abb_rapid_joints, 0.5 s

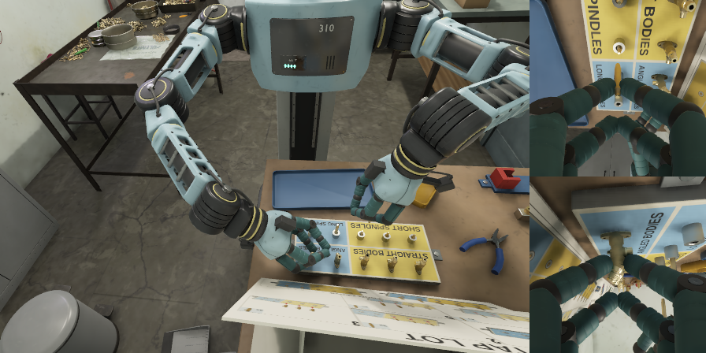R joints 76 24 -82 64 -55 57 26, 576 23 58, -1 80 -60, -100 3 6, 7, tips 18 -11 130, 19 12 130, -19 6 131, -19 -6 131. L joints 86 37 -77 87 -81 90 50, 515 109 118, -4 -28 -96, 100 -1 -4, 1, tips 19 8 131, 19 -9 131, -19 -6 130, -19 6 130. Torso joints 635. Base. Camera 845 -20 567, -67 -11 -74, -10 99 -6
T_ROB_R: MoveAbsJ [75.5,24.4,-82.3,64.2,-54.6,57.2,26.2], vmax, fine, tool0;
T_ROB_R: g_MoveTo 7.1;
T_ROB_R: Set_thumb [18.4,-11.2,130.1];
T_ROB_R: Set_index [18.6,12.1,130.4];
T_ROB_R: Set_middle [-18.6,6.2,131.0];
T_ROB_R: Set_ring [-18.6,-6.4,130.6];
T_ROB_L: MoveAbsJ [86.4,37.2,-76.6,87.3,-81.2,90.0,50.2], vmax, fine, tool0;
T_ROB_L: g_MoveTo 0.7;
T_ROB_L: Set_thumb [18.7,8.2,130.8];
T_ROB_L: Set_index [18.6,-8.6,130.6];
T_ROB_L: Set_middle [-18.6,-5.5,129.8];
T_ROB_L: Set_ring [-18.6,5.7,129.8];
Set_torso [634.7];
Set_base [0.0,0.0,0.0];

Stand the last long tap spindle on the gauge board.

T_ROB_R: g_MoveTo 23.3;
T_ROB_R: Set_thumb [18.4,-19.7,131.1];
T_ROB_R: Set_index [18.6,19.2,131.4];
T_ROB_R: Set_middle [-18.6,19.1,131.0];
T_ROB_R: Set_ring [-18.6,-18.3,130.6];
T_ROB_L: g_MoveTo 0.5;
T_ROB_L: Set_thumb [18.7,-0.3,127.4];
T_ROB_L: Set_index [18.6,6.1,123.3];
T_ROB_L: Set_middle [-18.6,6.1,123.6];
T_ROB_L: Set_ring [-18.6,-5.9,123.7];
Set_base [0.0,0.1,0.0];
